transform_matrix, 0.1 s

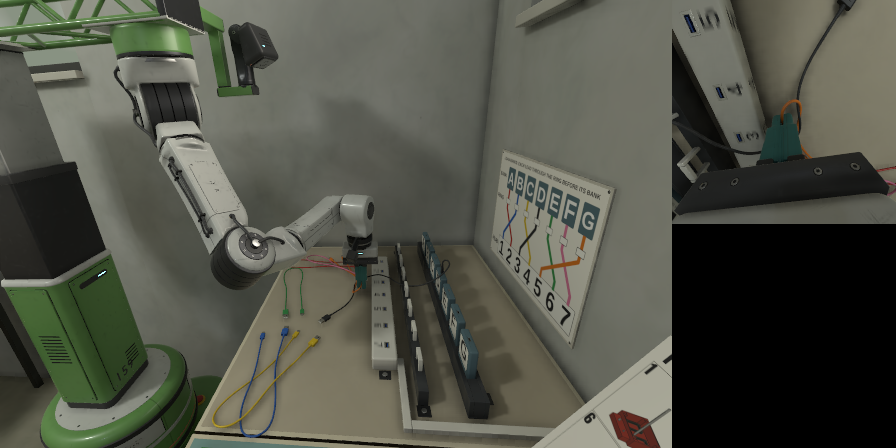R 728 90 32, 0 0 -100, -100 2 0, 3. Base. Camera 751 -680 514, -10 93 -36, 99 9 -6
matrix: -0.016 -1.000 0.005 0.728 -1.000 0.017 0.004 0.090 -0.004 -0.004 -1.000 0.032; gripper: 0.003
base: 0.000 0.000 0.000

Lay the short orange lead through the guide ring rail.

matrix: -0.021 -1.000 -0.015 0.722 -1.000 0.021 -0.001 0.078 0.002 0.015 -1.000 0.063; gripper: 0.000
